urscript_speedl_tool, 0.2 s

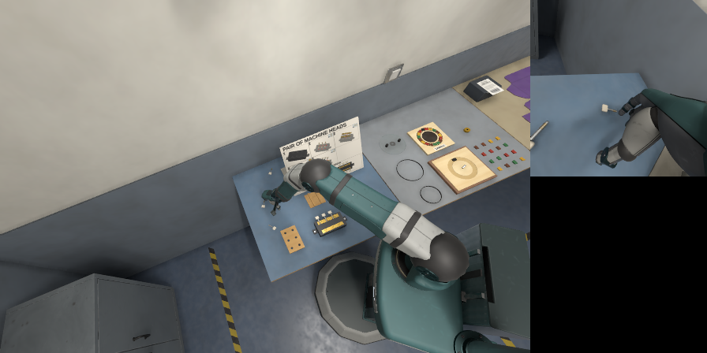R -121 1160 487, 10 99 -7, -76 12 64, 51, tips 15 2 125, 15 92 125, 6 44 74. Base. Camera 1205, -12 87 49, 99 13 0

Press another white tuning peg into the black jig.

speedl(in_tool([-0.002, 0.001, 0.047, 0.00, 0.00, 0.00]), a=5)
rq_move(120)
set_thumb([0.000, 0.000, 0.000])
set_index([0.000, 0.000, 0.000])
set_middle([0.000, 0.000, 0.000])
set_base([0.000, 0.000, 0.00])
